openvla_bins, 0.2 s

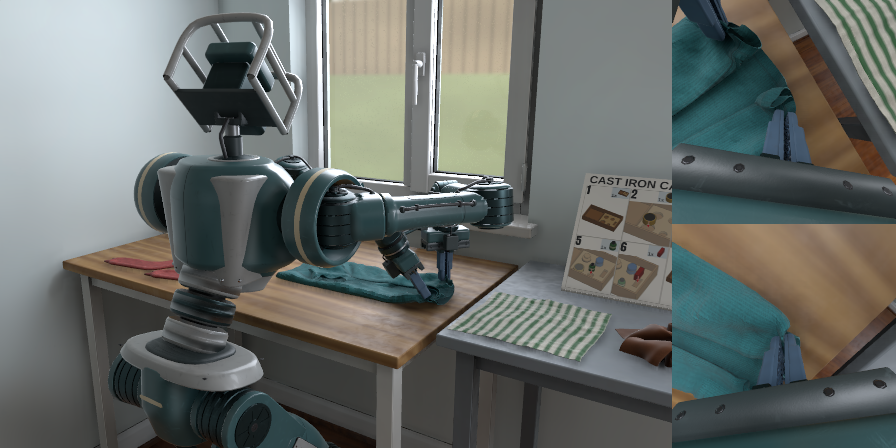R 271 128 1517, 2 97 24, 97 -7 21, 4. L 204 157 1405, 53 79 31, 23 22 -95, 4. Base. Camera 1291, -1 -97 -24

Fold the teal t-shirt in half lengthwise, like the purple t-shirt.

123 117 128 127 138 129 14 122 117 129 123 120 127 12 128 128 128
